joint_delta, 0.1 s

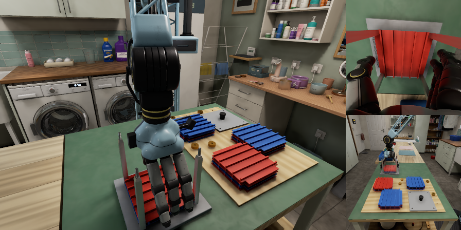R joints 4 63 7 75 -10 43 -16, 868 10 62, 0 0 -100, 92 39 0, 149, tips 0 -88 176, 30 94 176, 0 85 179, -30 104 173. Torso joints 703. Base. Camera 1213 17 413, -89 7 -44, 7 100 1

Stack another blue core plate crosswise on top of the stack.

R503455504514505533497503t500495500i500519490m500505500r500508494 B500500500
